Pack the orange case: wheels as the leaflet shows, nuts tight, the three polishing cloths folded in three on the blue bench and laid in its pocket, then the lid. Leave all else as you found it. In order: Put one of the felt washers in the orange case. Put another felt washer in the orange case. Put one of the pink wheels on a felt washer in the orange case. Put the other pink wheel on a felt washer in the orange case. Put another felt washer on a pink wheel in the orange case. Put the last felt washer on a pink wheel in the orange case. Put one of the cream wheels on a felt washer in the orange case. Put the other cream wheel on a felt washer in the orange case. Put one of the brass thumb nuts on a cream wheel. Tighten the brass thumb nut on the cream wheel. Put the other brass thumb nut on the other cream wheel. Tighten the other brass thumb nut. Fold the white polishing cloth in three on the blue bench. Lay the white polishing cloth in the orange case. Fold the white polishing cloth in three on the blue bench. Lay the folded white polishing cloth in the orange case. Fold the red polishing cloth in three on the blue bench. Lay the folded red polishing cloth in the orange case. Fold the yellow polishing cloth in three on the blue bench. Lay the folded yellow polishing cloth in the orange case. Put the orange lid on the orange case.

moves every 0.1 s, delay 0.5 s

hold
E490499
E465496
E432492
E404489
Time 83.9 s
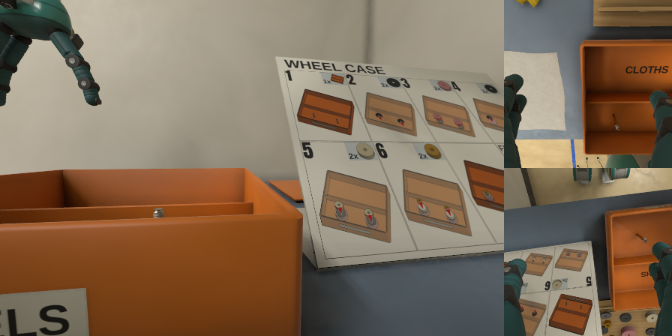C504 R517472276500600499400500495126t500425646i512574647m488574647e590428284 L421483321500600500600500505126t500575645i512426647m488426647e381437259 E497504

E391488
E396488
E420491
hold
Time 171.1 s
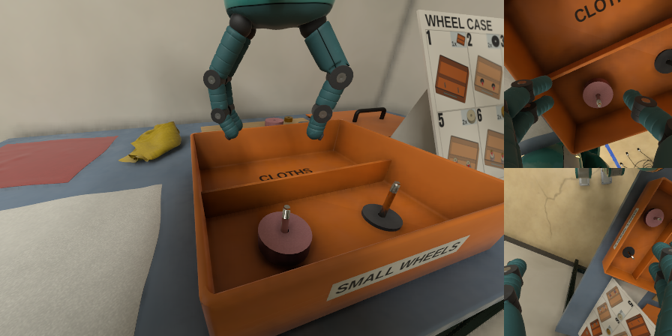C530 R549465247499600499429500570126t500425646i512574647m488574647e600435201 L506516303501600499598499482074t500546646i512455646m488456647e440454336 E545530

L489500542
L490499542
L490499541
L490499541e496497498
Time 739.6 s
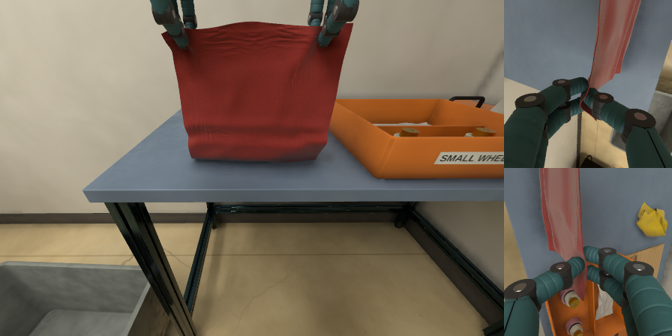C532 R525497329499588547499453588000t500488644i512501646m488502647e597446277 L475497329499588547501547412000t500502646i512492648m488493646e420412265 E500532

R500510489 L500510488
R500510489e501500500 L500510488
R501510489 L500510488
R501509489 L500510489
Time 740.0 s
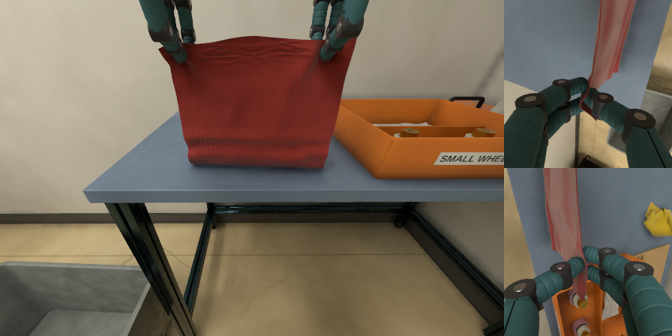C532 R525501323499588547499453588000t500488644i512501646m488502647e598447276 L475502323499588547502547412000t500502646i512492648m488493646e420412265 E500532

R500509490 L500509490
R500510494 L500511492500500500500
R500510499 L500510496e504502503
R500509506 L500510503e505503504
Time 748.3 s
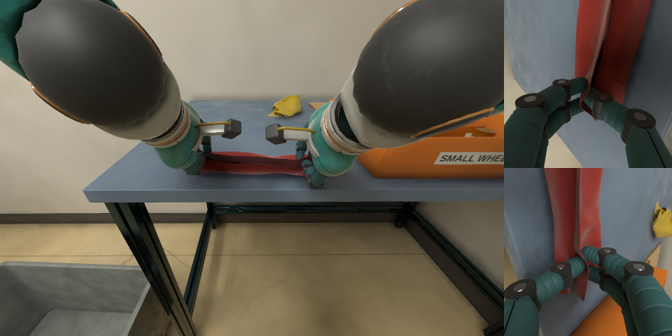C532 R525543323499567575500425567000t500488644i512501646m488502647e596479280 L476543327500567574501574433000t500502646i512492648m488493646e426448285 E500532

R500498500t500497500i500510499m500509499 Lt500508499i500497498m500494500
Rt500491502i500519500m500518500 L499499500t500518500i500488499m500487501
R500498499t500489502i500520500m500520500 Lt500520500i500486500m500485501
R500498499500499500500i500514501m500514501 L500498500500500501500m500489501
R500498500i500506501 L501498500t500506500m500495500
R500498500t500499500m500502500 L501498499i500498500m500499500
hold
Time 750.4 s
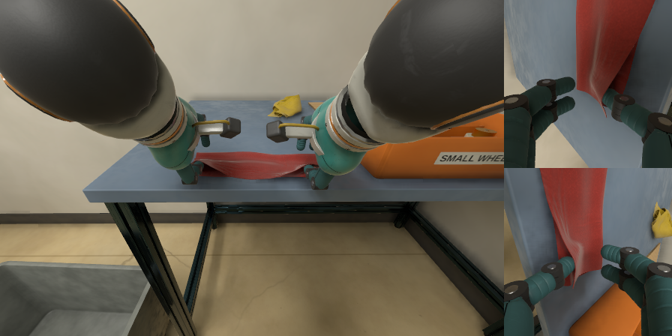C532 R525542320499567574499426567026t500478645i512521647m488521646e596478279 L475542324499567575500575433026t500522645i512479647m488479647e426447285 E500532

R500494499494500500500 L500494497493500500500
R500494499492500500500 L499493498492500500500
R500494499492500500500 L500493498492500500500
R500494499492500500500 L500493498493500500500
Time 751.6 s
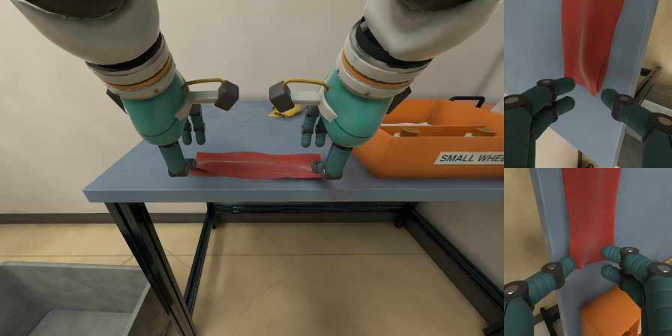C532 R525536315500583556499444583026t500478645i512521647m488521646e598469279 L476536317499582557502557418026t500522645i512479647m488479647e423435281 E500532

R500499506493499500500 L500499505493501500500
R500499506493500500500 L500499505492500500500
R500499506493500500500 L500499506492500500500
R500499506492500500500 L500499506492500500500
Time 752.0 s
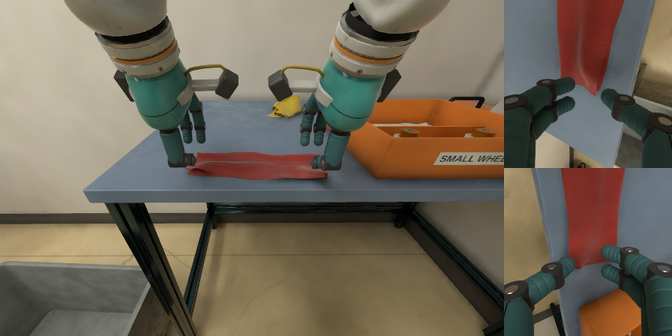C532 R526536317500589546499454589026t500478645i512521647m488521646e598466279 L475535319499588547502547412026t500522645i512479647m488479647e423433279 E500532

R500499506492500500500 L499499505492500500500
R499499506493500500500 L499499505492500500500
R499499506493500500500 L499500506493500500500
R500499506492500500500 L500500506493500500500e502505503
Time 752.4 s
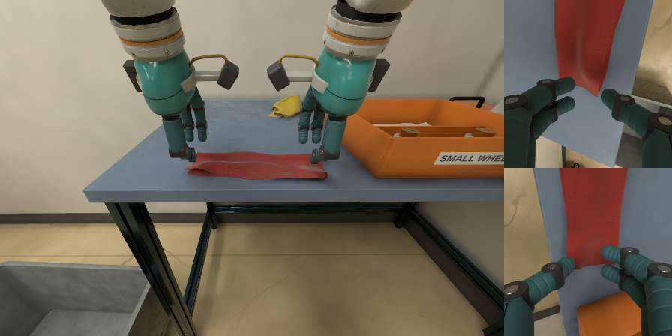C532 R525535320500593536498464593026t500478645i512521647m488521646e597465280 L475535322500593537501537407026t500522645i512479647m488479647e424431279 E500532

R500500506492500500500 L501500506492500500500
R500502506493500500500 L500502505492500500500
R500504506494500500500 L499504506493500500500
R500506505494500500500 L499505506494500500500
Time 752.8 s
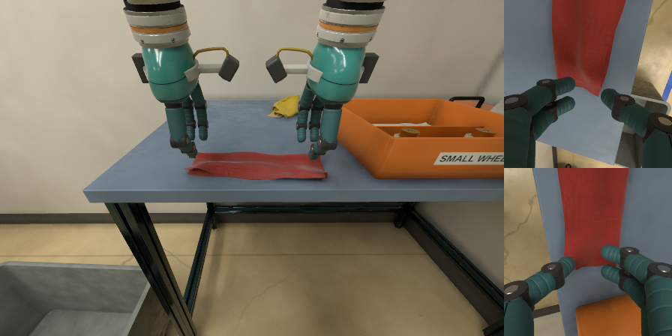C532 R525535322500597524498476597026t500478645i512521647m488521646e594465281 L475534324500597525502525403026t500522645i512479647m488479647e423433280 E500532

R500506505494500500500 L500506505494500500500
R500505505495500500500 L500506504495500500500
R500504504496500500500 L500505504496500500500
R500504503496500500500 L500504504496500500500
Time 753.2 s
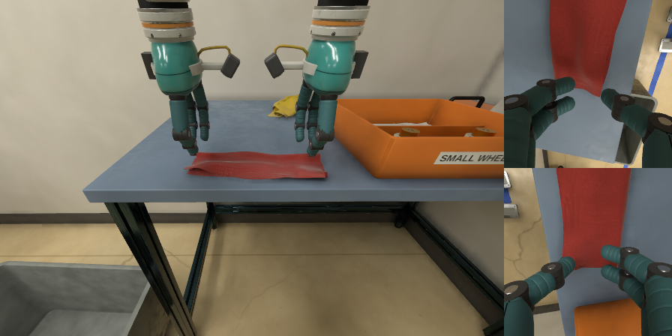C532 R525536325500599513498487599026t500478645i512521647m488521646e591466283 L475535327500599513501513401026t500522645i512479647m488479647e424437282 E500532

R500504503496500500500e493499502 L500503503496500499500
R500503503497500500500e494499502 L500503502497500500500
R499502503 L500502502498500500500
R500502501499500500500 L500502502
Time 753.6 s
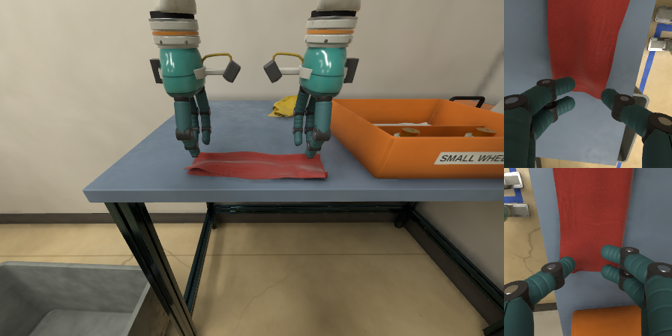C532 R525538327500600505498495600026t500478645i512521647m488521646e588468284 L475538329500600506501506400026t500522645i512479647m488479647e425442284 E500532

L500501501499500500500
hold
L500500500
hold
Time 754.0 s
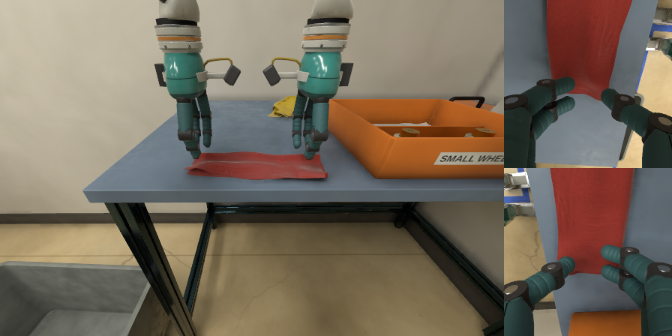C532 R525539328500600500499500600026t500478645i512521647m488521646e586468285 L475539329500600501501501400026t500522645i512479647m488479647e426445284 E500532

hold
R501505500 L500504502
R502510500 L501509503
R502512499 L502512503
R502510499 L503510503501500500500
hold
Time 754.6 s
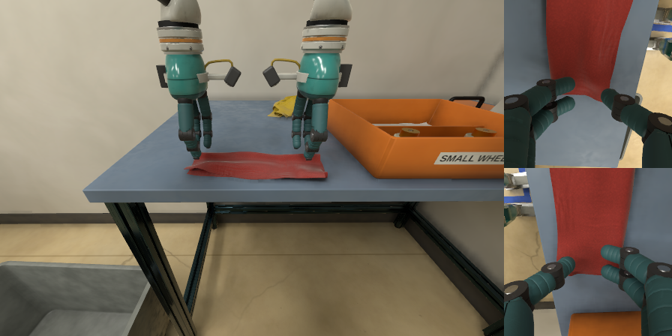C532 R525539328500600500498500600026t500478645i512521647m488521646e585468285 L475539330500600500501500400026t500522645i512479647m488479647e427446285 E500532

L500502500
R500500500
hold
hold
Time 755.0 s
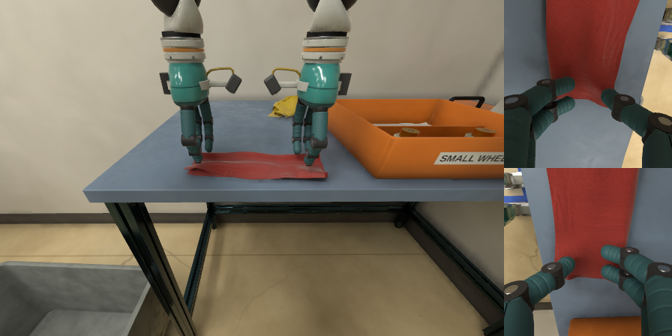C532 R526543328500600500499500600026t500478645i512521647m488521646e586470285 L476542331500600500501500400026t500522645i512479647m488479647e428449286 E500532

hold
R500501500
R500502500 L500501500
R500502500
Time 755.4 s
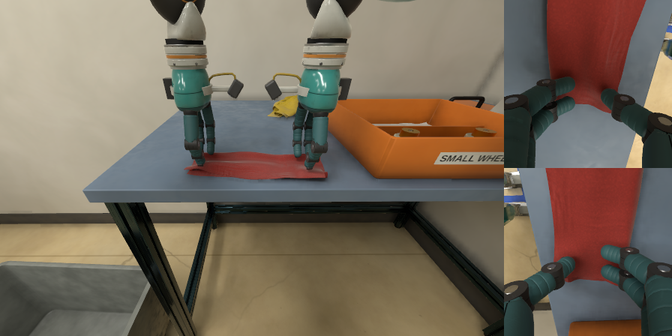C532 R526544328500600500498500600026t500478645i512521647m488521646e586471285 L476544331500600501502501400026t500522645i512479647m488479647e428449286 E500532

R500502500 L500502500
R500502500
R500502500
R500502500 L500501500
R500502500
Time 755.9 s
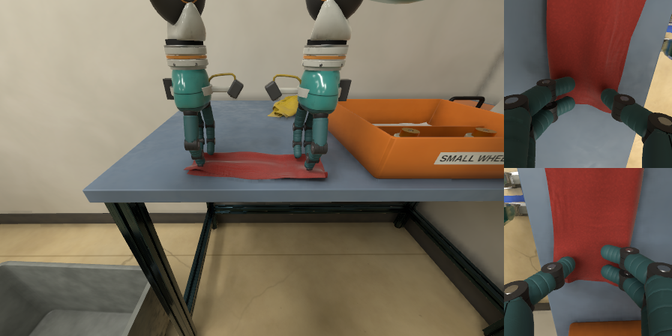C532 R526545328500600500498500600026t500478645i512521647m488521646e586471285 L476544331500600501501501400026t500522645i512479647m488479647e428450286 E500532

R500502500 L500501500
R500502500
R500502500 L500501500
R500502500 L500502500
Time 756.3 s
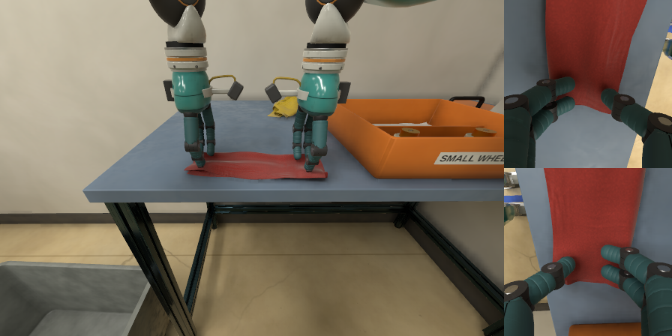C532 R526546328500600500498500600026t500478645i512521647m488521646e586472284 L476544331500600501502501400026t500522645i512479647m488479647e428450286 E500532

R500502500
R500502500
R500502499 L500500499
R500502498 L500501497
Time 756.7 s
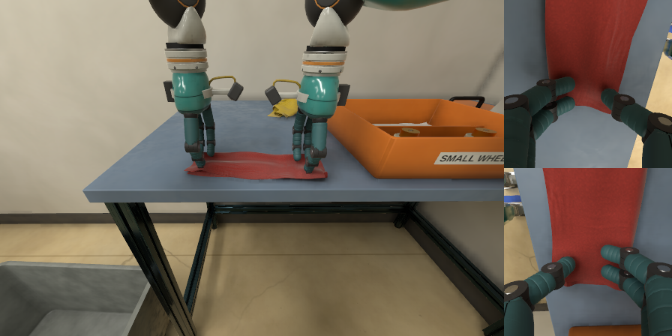C532 R526546327500600500498500600026t500478645i512521647m488521646e586472284 L476545331500600501502501400026t500522645i512479647m488479647e428450286 E500532

R500502497 L500502495
R500502495 L500501493
R500502494 L500501492
R501502493 L500501491
